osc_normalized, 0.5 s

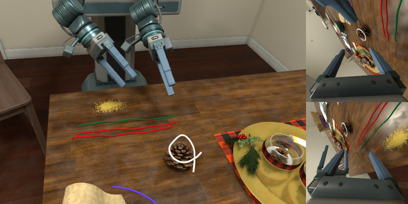R 710 -81 128, 56 57 -61, -60 -23 -77, 80. L 797 22 154, 86 13 -50, -52 26 -81, 80. Camera 1261 -184 542, -71 25 -66, 26 96 8

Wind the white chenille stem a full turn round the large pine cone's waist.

[0.000, 0.000, 0.000, 0.000, 0.000, 0.000, -1.00, -0.005, -0.001, 0.002, 0.000, 0.000, 0.000, -1.00]
